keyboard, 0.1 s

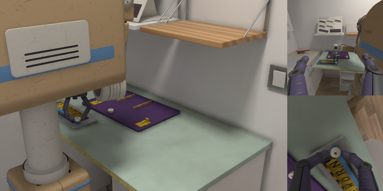R -274 574 1209, 0 100 0, -99 0 -14, 30, tips 0 -24 146, 0 23 147. L -619 169 828, 67 7 74, 75 -2 -67, 126, tips 0 75 146, 0 -74 147. Base. Camera 614, 0 37 93, 100 1 0

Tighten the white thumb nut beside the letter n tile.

R> q13 x9 thumb 0 3 0 index 0 -2 0
